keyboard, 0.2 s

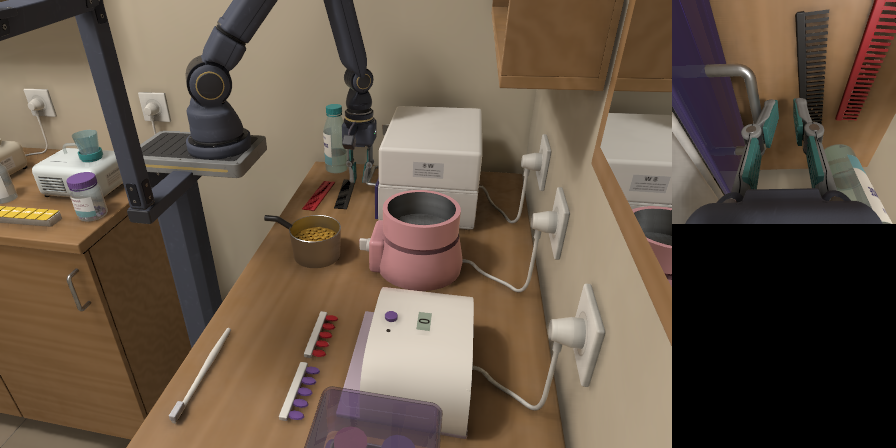R 34 520 1086, -1 100 0, -97 0 23, 20. Camera 568, -2 51 86, 100 4 0

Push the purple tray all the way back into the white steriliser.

> a4 r3 w1
